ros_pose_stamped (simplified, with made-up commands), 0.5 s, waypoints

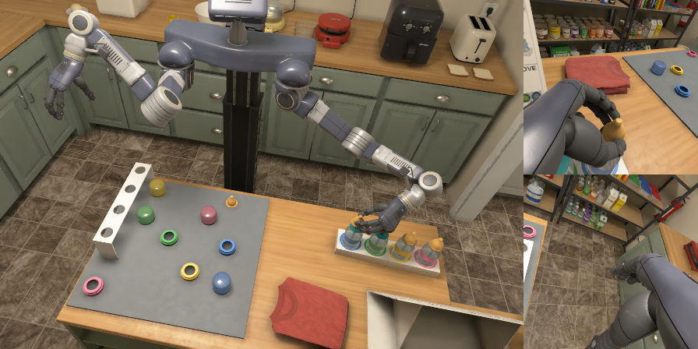R 400 -414 405, 0 0 -100, 91 -42 0, 96, tips 15 -12 123, 21 106 124, 4 106 125, -13 107 122, -28 104 102. L 447 502 164, -14 -73 -67, -98 18 0, 25, tips 15 -26 125, 23 -66 125, 6 -67 126, -10 -41 65, -22 -39 58. Base. Camera 1206 244 1113, -68 -7 -73, -17 98 7
right_pose: {position: {x: 0.3999, y: -0.4136, z: 0.4050}, orientation: {x: -0.844, y: -0.536, z: -0.002, w: 0.001}}
right_gripper: {position: 0.0960}
right_thumb: {thumb_x: 0.0150, thumb_y: -0.0120, thumb_z: 0.1231}
right_index: {index_x: 0.0211, index_y: 0.1057, index_z: 0.1242}
right_middle: {middle_x: 0.0040, middle_y: 0.1063, middle_z: 0.1253}
right_ring: {ring_x: -0.0125, ring_y: 0.1067, ring_z: 0.1216}
right_little: {little_x: -0.0281, little_y: 0.1044, little_z: 0.1022}
left_pose: {position: {x: 0.4474, y: 0.5025, z: 0.1642}, orientation: {x: 0.584, y: -0.701, z: 0.261, w: 0.315}}
left_gripper: {position: 0.0252}
left_thumb: {thumb_x: 0.0151, thumb_y: -0.0260, thumb_z: 0.1248}
left_index: {index_x: 0.0235, index_y: -0.0656, index_z: 0.1252}
left_middle: {middle_x: 0.0062, middle_y: -0.0668, middle_z: 0.1255}
left_ring: {ring_x: -0.0099, ring_y: -0.0406, ring_z: 0.0651}
left_little: {little_x: -0.0217, little_y: -0.0394, little_z: 0.0584}
base: {forward: 0.0000, left: 0.0000, turn_left: 0.000}

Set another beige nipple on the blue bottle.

right_pose: {position: {x: 0.3999, y: -0.4133, z: 0.4051}, orientation: {x: -0.844, y: -0.536, z: -0.002, w: 0.001}}
left_pose: {position: {x: 0.4483, y: 0.5033, z: 0.1478}, orientation: {x: 0.585, y: -0.702, z: 0.260, w: 0.313}}
left_gripper: {position: 0.0222}
left_thumb: {thumb_x: 0.0150, thumb_y: -0.0288, thumb_z: 0.1242}
left_index: {index_x: 0.0234, index_y: -0.0652, index_z: 0.1248}
left_middle: {middle_x: 0.0062, middle_y: -0.0646, middle_z: 0.1253}
left_ring: {ring_x: -0.0099, ring_y: -0.0406, ring_z: 0.0648}
left_little: {little_x: -0.0211, little_y: -0.0395, little_z: 0.0575}
base: {forward: 0.0000, left: -0.0001, turn_left: 0.000}
